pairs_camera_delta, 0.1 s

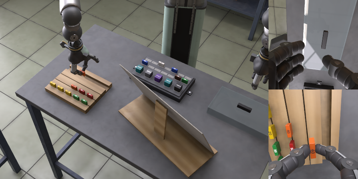R -233 -84 1538, 4 60 80, 55 -68 49, 3, tips 0 -12 144, 23 79 145, 0 9 146, -23 84 143. L 487 -30 1369, 5 61 79, -54 68 -49, 29, tips 0 24 145, 23 -23 147, 0 -23 147, -23 -23 147. Base. Camera 2075, -1 -66 -76

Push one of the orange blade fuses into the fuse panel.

R: position x=+54 y=-4 z=+3 rotation rx=+0.2 ry=+0.1 rz=-0.1 grip=-3 thumb thumb_x=+0 thumb_y=+13 thumb_z=-6 index index_x=+0 index_y=-1 index_z=+0 middle middle_x=+0 middle_y=-19 middle_z=-10 ring ring_x=+0 ring_y=-3 ring_z=+2 | L: position x=+1 y=+1 z=+0 grip=+1 thumb thumb_x=+0 thumb_y=+0 thumb_z=+0 index index_x=+0 index_y=+0 index_z=+0 middle middle_x=+0 middle_y=+0 middle_z=+0 ring ring_x=+0 ring_y=+0 ring_z=+0 | base forward=+0 left=+0 turn_left=+0.0
